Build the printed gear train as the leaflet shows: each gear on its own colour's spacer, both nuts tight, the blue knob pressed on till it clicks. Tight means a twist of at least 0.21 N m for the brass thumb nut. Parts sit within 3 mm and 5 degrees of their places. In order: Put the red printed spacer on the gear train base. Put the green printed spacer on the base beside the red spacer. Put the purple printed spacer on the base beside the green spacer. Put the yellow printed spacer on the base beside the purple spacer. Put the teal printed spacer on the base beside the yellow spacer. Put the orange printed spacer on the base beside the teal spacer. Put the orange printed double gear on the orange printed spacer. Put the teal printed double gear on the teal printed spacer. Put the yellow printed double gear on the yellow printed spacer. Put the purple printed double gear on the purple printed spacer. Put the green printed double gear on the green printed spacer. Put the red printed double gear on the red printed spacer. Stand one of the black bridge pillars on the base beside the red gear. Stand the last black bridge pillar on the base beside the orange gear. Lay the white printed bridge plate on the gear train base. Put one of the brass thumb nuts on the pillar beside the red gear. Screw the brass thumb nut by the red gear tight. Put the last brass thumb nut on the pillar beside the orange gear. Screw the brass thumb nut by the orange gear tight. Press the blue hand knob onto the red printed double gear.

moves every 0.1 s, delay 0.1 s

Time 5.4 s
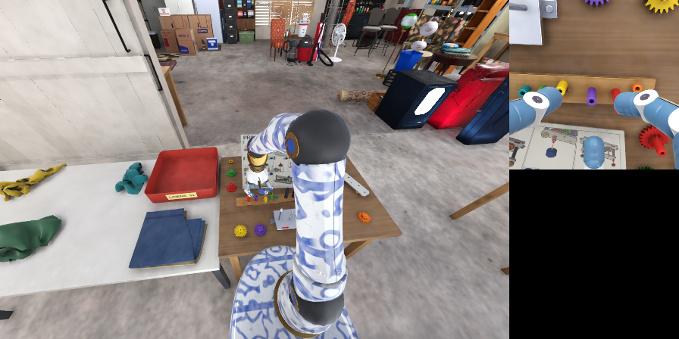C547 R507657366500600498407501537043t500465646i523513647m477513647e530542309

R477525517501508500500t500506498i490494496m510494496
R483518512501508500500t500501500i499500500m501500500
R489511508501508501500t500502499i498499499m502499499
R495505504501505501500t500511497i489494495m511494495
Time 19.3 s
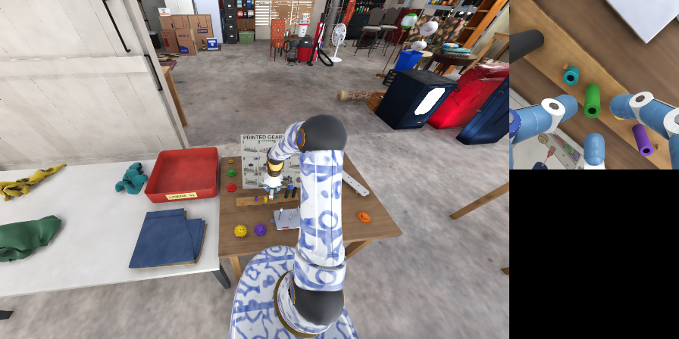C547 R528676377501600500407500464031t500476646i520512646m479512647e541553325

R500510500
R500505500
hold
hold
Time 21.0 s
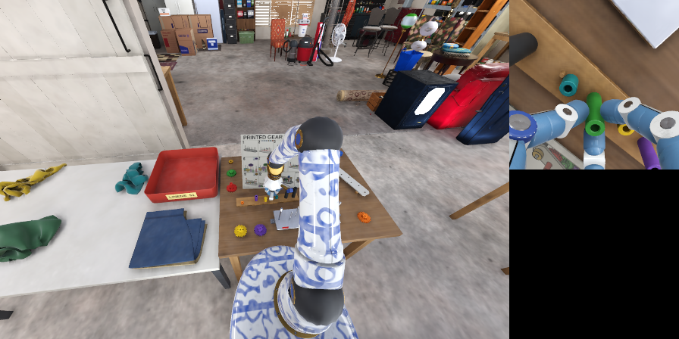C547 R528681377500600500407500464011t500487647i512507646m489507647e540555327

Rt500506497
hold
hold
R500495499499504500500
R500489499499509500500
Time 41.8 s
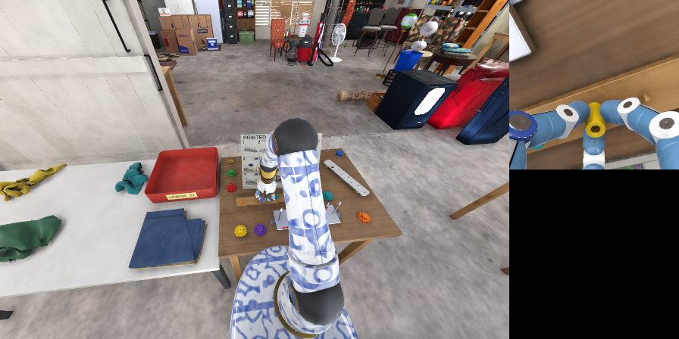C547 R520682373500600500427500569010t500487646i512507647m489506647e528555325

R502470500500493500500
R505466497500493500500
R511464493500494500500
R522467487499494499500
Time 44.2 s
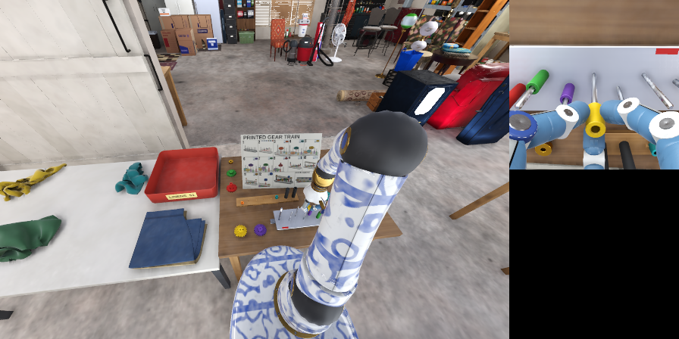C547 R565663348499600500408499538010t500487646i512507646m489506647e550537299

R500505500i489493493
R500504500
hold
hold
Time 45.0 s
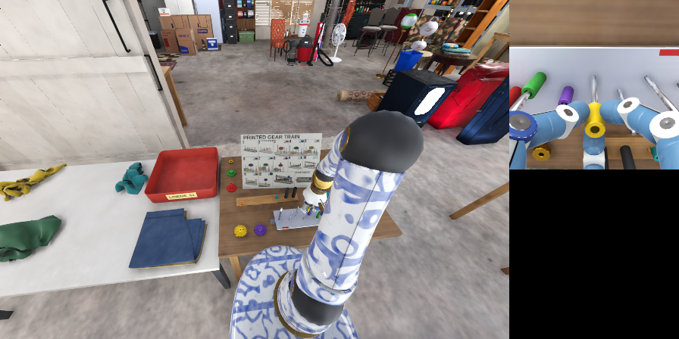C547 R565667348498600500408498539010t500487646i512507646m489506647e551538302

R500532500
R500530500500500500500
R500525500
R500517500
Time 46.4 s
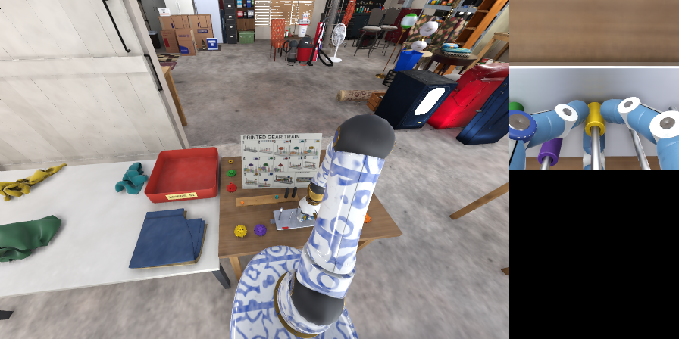C547 R565685348498600500408498539012t500486646i513507647m488506647e556548316

R500495500500505500500t500498500i502501500m498501500
R500490500500510500500t500495500i505503500m494503500e491494495
R500484500500512500500t500492500i507504500m492505499e488491490
R500479500500512500500i505503500
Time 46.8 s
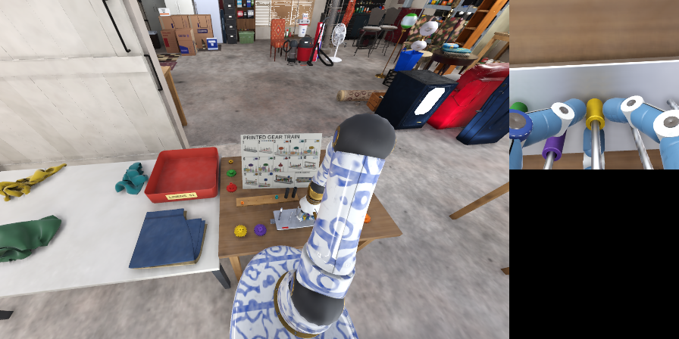C547 R565683348498600500411498545018t500483647i515509647m486508647e554546315

R500474500500512500500
R499469500499513500500
R497464502499513500500
R493463508500512500500
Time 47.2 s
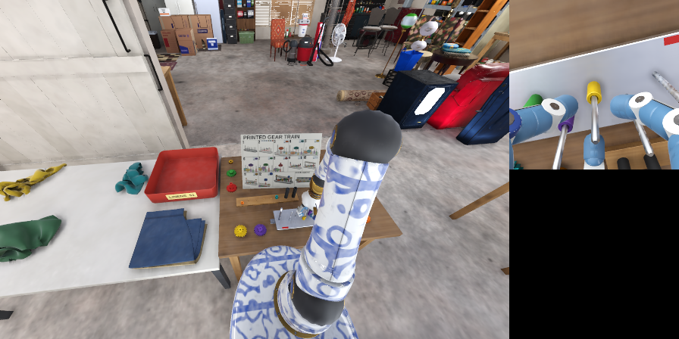C547 R565672348498600500421499561031t500477646i520512647m479512646e549540307

R482473519500512500500
R469486531499513500500
R460495541499513500500
R456500544500512500500
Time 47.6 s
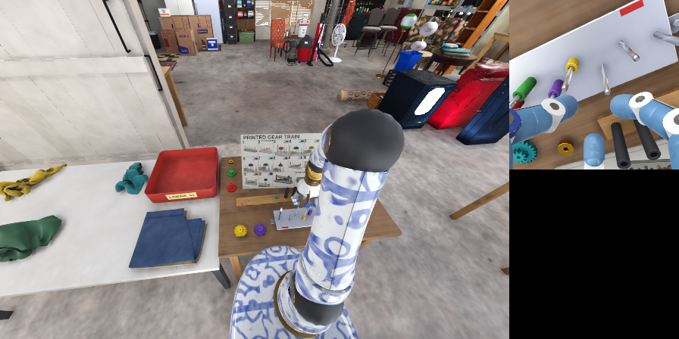C547 R557660356499600500434499575031t500476646i520512647m479512646e543538302

R457511543500512500500
R462523538500512501500
R473533527501512501500
R485538516501512500500
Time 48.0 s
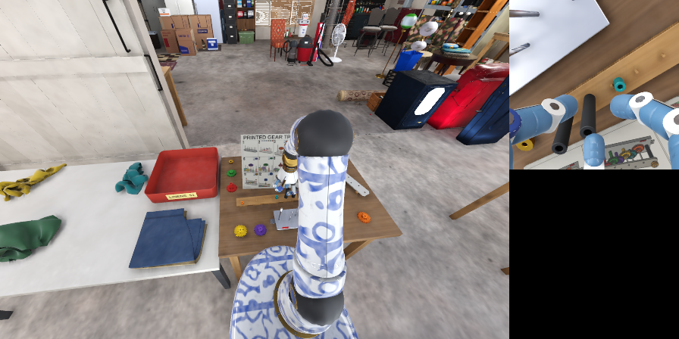C547 R540664373500600499449501586031t500476646i520512647m479512646e535545315

R492532508501513500500
R495523505501512501500
R498512502501507501500
hold
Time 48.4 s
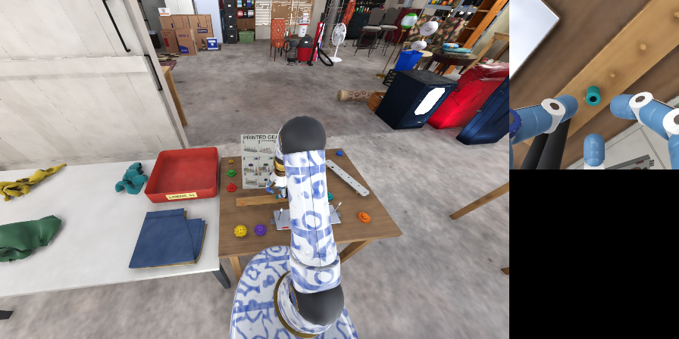C547 R535677378500600499465501594031t500476646i520512647m479512646e531554325

hold
hold
R501505500
R501511499
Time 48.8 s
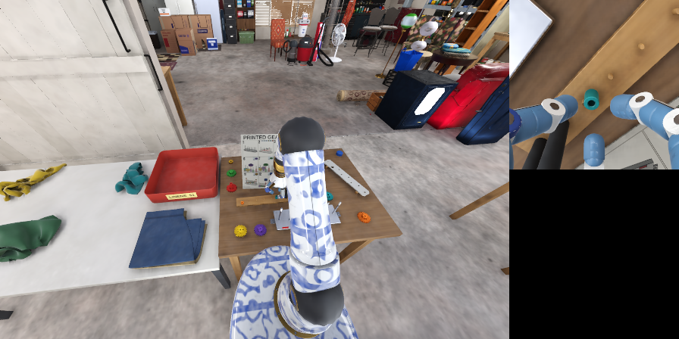C547 R535679378499600500467500594031t500476646i520512647m479512646e531554325

R501515499500500499500
R500516500
R500513500
R500509500
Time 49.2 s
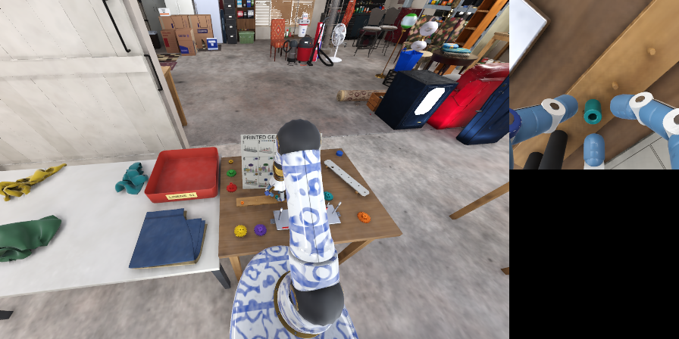C547 R535685378500600499467501594031t500476646i520512647m479512646e530557328

hold
R500501500
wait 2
Rt500505500i496497500m504498500
hold
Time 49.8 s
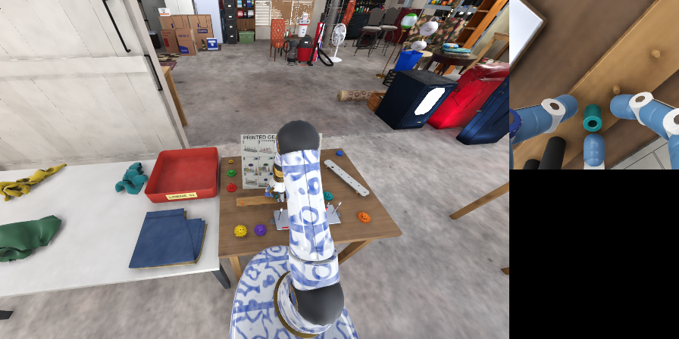C547 R535687378500600500467500594031t500477646i520512647m479512646e530559330

Rt500505500i496497500m504498500
Rt500505500i495497500m504498500
Rt500505500i495498500m504498500
Rt500505500i495498500m504497500
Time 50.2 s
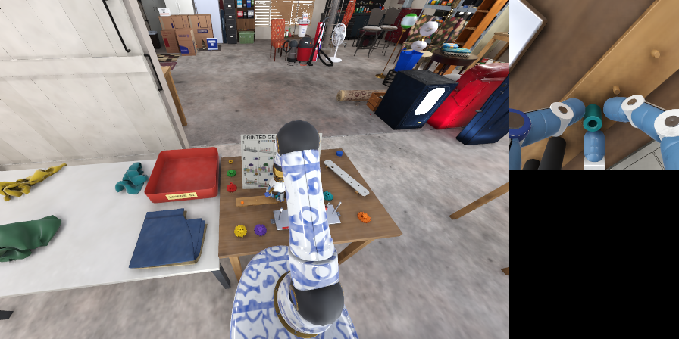C547 R535687378500600500467500594018t500484647i515508647m484510646e530559330

Rt500505500i495497500m504497500
Rt500505500i495497500m504497500
Rt500502499i497498498m503498499
Rt500505497i493496495m507496496
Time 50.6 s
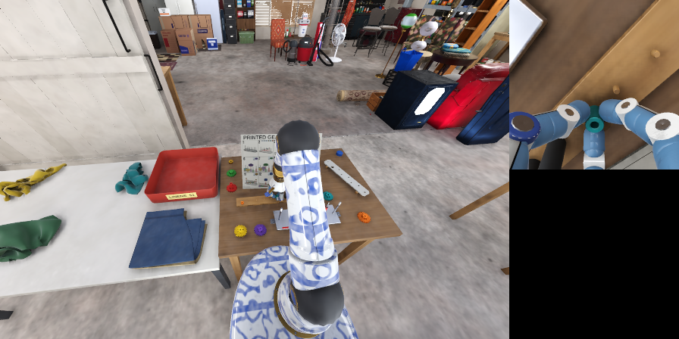C547 R535687378500600500467500594012t500488648i511507648m487508647e530559330

Rt500508495i489493492m511494493
hold
Ri489494494
R500497500
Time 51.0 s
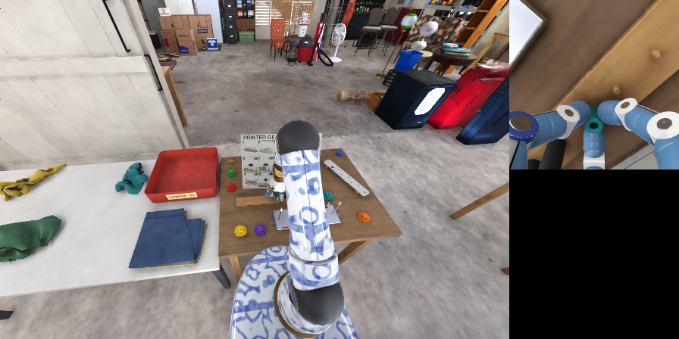C547 R535687378500600500467500594010t500488646i511506646m487507646e530559330

R500493500500498500500i490495495
R500487499500496500500
R500481499500496500500
R501475499500496500500
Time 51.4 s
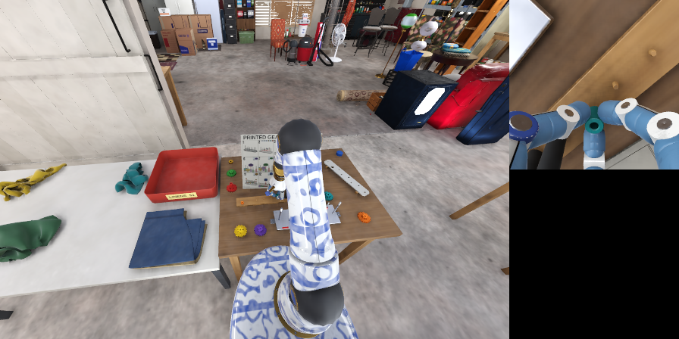C547 R535683378500600500464500593010t500488646i511506646m488507646e531557328

R502469498499496500500
R506466493499496500500
R511464486500496500500
R519469476500496500500
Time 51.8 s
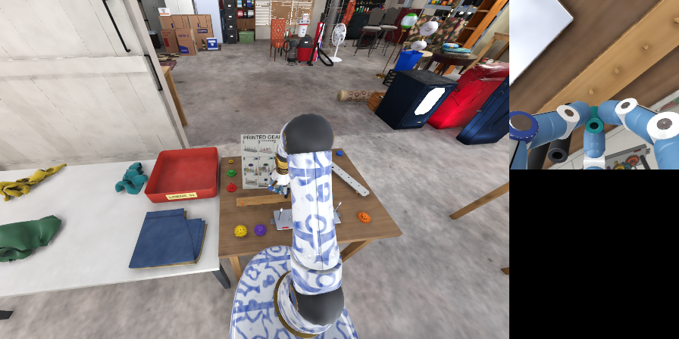C547 R537670376500600500458500591010t500488646i511506646m488508646e532550321

R527478465499496500500
R532488459499496500500
R532496460499496500500
R527500466499496499500
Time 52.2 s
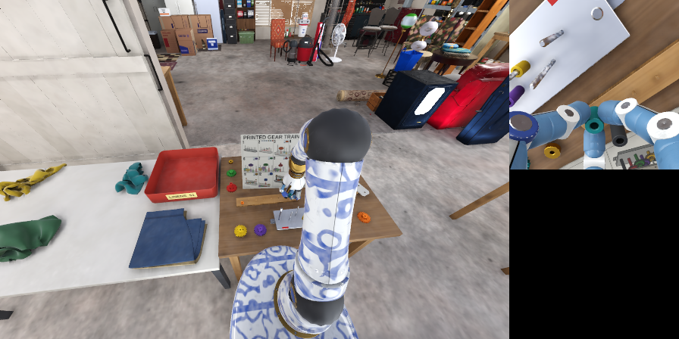C547 R548661361499600500453500588010t500488646i511506646m488508646e538540307

R519501475499496499500
R511500485
R505500494499499500500
hold
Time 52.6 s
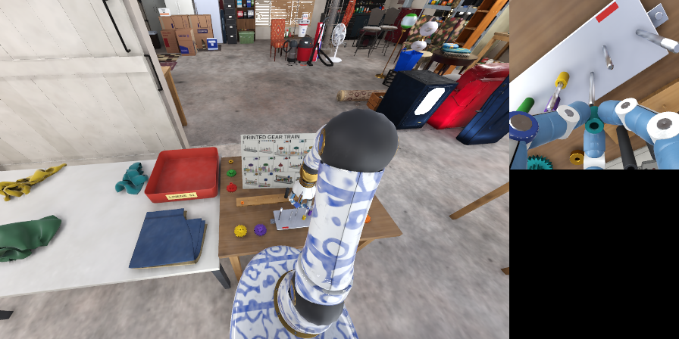C547 R555661352500600500449500586010t500488646i511506646m488508646e542537301

R500500500
hold
R500501500
R500503500
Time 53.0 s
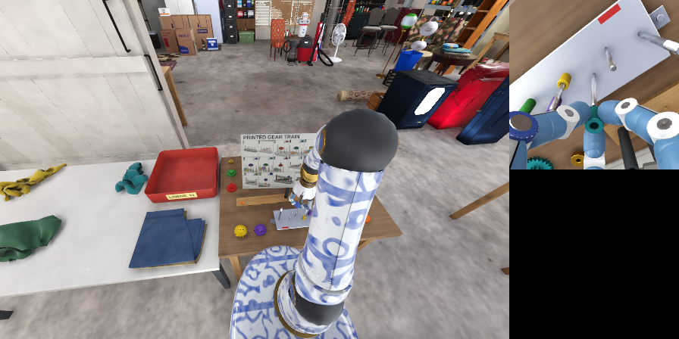C547 R556661352500600499449501586010t500488646i511506646m488508646e542537301

R500505499i489495494m509493494
R500506499
R500506499
R500505500
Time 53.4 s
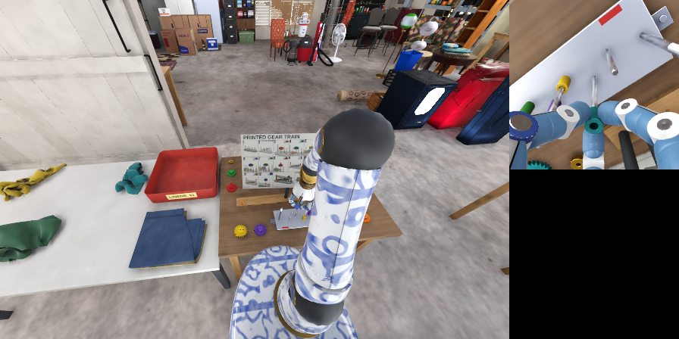C547 R556664351500600499449501586010t500488646i510506646m487507646e542538302

R500505500e497502505
R500505500t500508496i490495495m511495495
R500503500
hold
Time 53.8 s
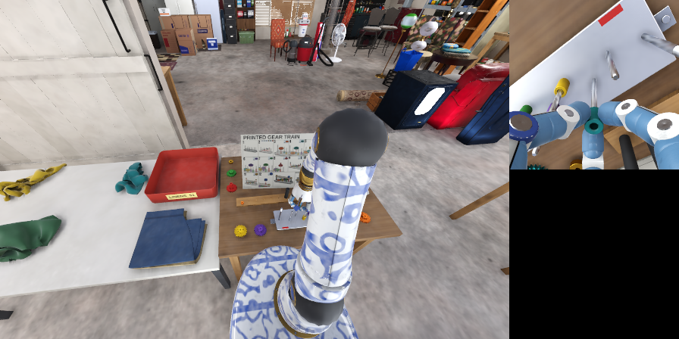C547 R556666351500600499449501586010t500488646i510507646m487507646e542539304

hold
R500501500
R500509500
R500518500i491494494
R500528500
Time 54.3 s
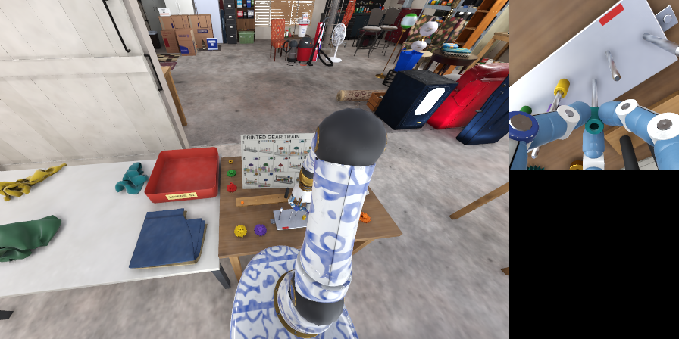C547 R556668351500600499449501586010t500488646i510507646m487507646e542539306

R500533500
R500530500
R500524500
R500517500
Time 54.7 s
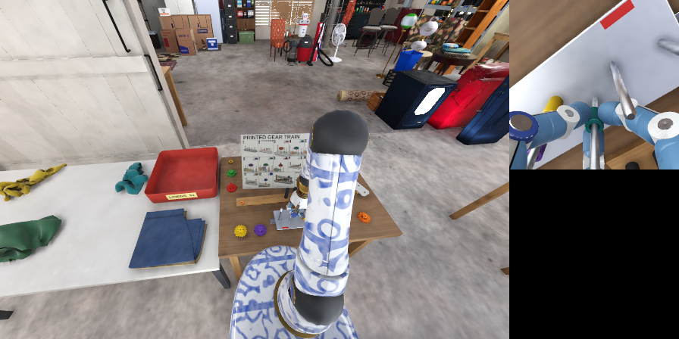C547 R556680351500600499449501586010t500488646i510506646m487507646e543546316

R500511500
R500505499
hold
R500500500
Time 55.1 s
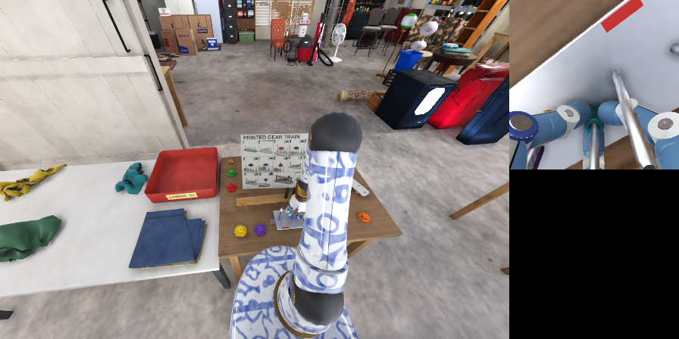C547 R556686351500600499449501586010t500488646i510506646m487507646e545549320

Ri491495495m512495494
hold
hold
R500499500t500504498i495497498m506497497
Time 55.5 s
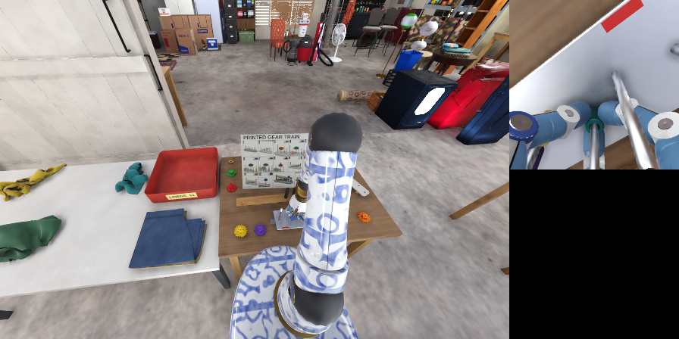C547 R556686351500600499449501586010t500488646i511506646m487508646e545549320

R500498500t500499500i499500500m500499500
Ri501500500m499500500
R500498500t500499500i501501500m499501500
R500494500t500498500i502501500m498501500
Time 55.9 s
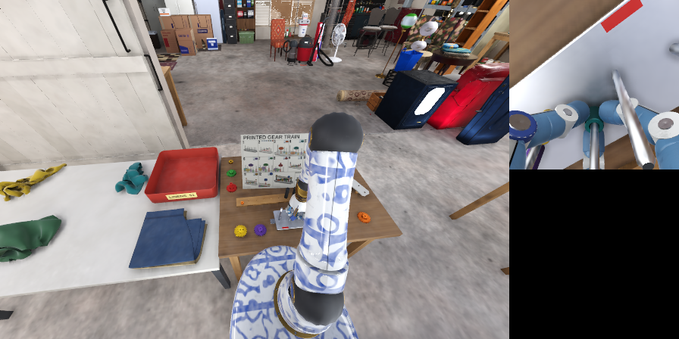C547 R556685351500600499449501586013t500487646i512507647m486508646e545549320

R500490500t500497500m498501500
R500485499t500491500i507504500m493504500
R500480500i507504500m495503500
R500474500t500494500
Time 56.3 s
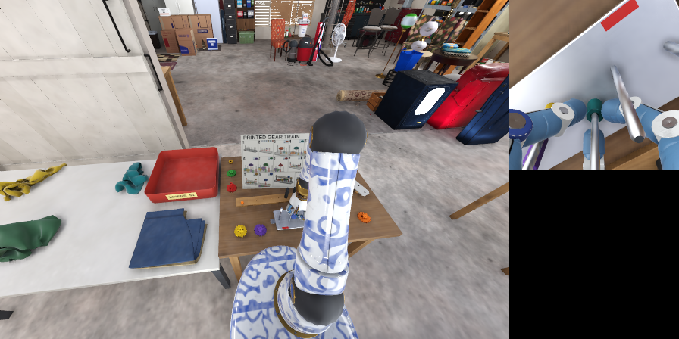C547 R556681351500600499449501586020t500482646i514509647m483510646e544546317

R500469500i503502500
R500463500
R500460500
R500466500
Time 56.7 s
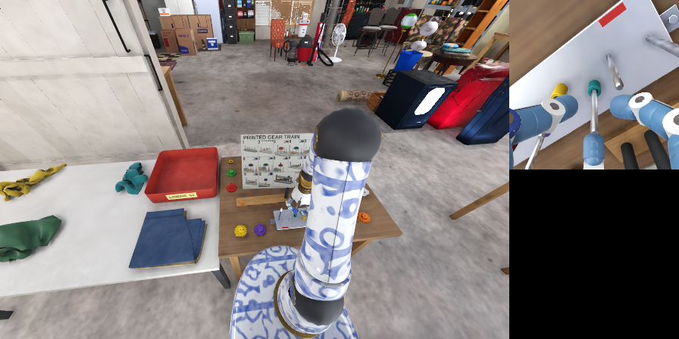C547 R556666351500600500449500586031t500476646i520512647m479512646e542538302

R500475500
R500486501
hold
R500500500
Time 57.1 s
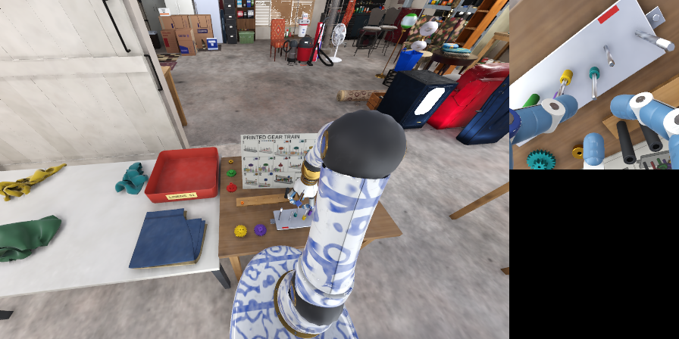C547 R556657351500600499449500586031t500476646i520512647m479512646e541536297

hold
hold
hold
Rt500497501i503501501m497502501
Rt500483505i515508505m485509505
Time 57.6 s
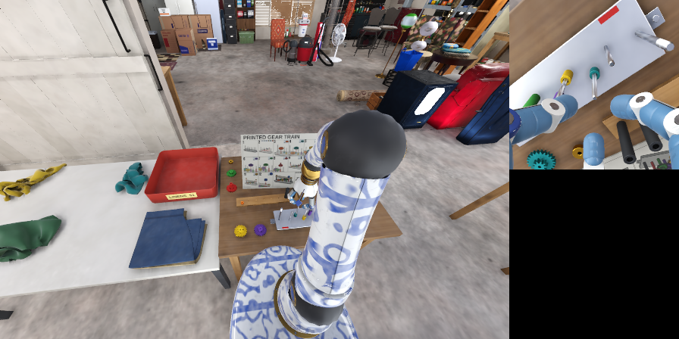C547 R556657351500600499449501586031t500476646i520512647m479512647e542536297

Rt500464505i533518505m468519505
Rt500454501i542524500m459524500
Rt500463496i535521495m465520495
Rt500477494
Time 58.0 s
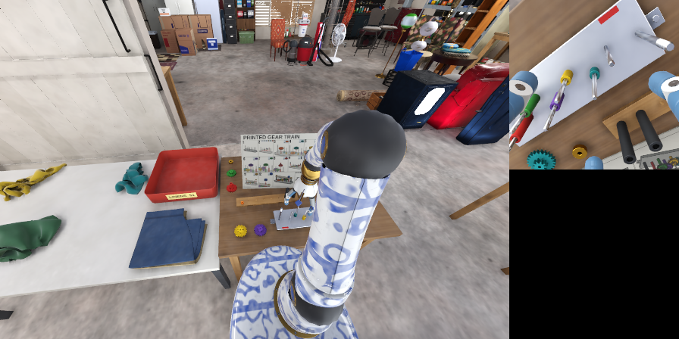C547 R556657351500600499449501586116t500433651i557533651m443533651e542536297

Rt500489496
hold
hold
Rt500501500
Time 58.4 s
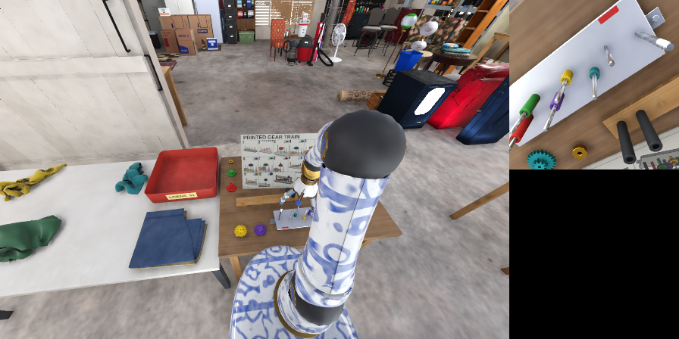C547 R556657351500600499449501586142t500417646i570541647m430540647e542536297

R496498501t500512501i496497500m504498500
R489496503500499500500t500513501i491494500m509495500
R479494506t500511500i491494500m510494500
R470495509t500507499i491495499m509495499
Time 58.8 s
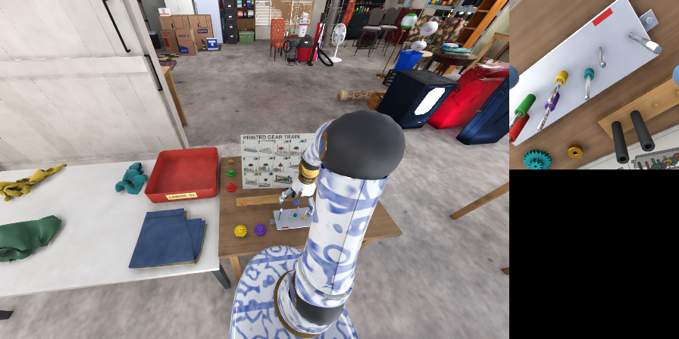C547 R552656352500600499448501585129t500429647i563536647m436537647e541535297

R463497511500499500500t500505499i491495499m509495499
R458498512t500504500i491495500m510495500
R455499513500499501500t500505500i490494500m511494500
R455500513500499501500t500507500i489494500m511494500
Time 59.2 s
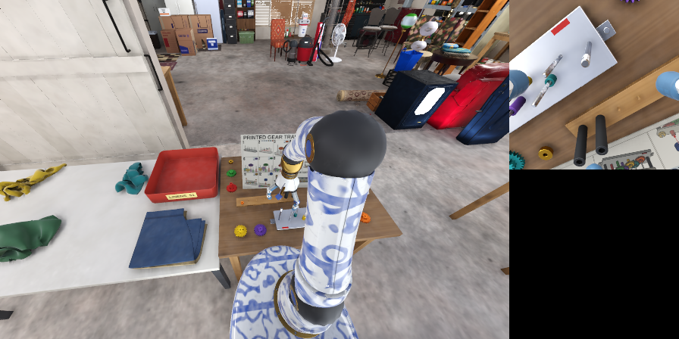C547 R536655357501600499447501585107t500436647i552530647m448530647e536536298

R455502513t500508500i490494500m510494500
R455505513501499501500t500508500i490494498m510494497
R456509513501498501500t500508500i490494494m510494493
R458514512t500508500i490494491m510494490e477513516
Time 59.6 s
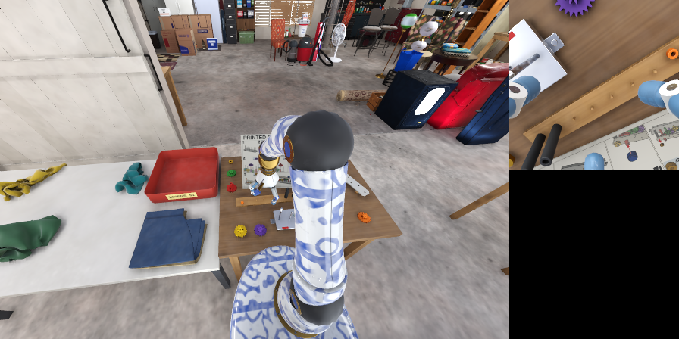C547 R517656362500600499446501584080t500446647i539523645m462522645e529539303

R460521511t500508500i489494488m511493489
R463527510t500511495i490494492m510494493
R468531509500499501500t500512490i491495495m509495496
R473535508t500511488i492496499
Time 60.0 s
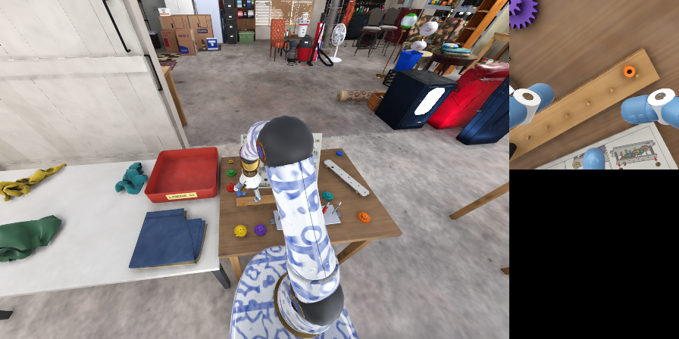C547 R500666367500600499445501583050t500459644i526515633m475514633e519545311

R478536507501498500500t500512491m505497500
R483533505t500509495i497498500
R488527503501499501500t500507498
R493519502501499501500t500505500
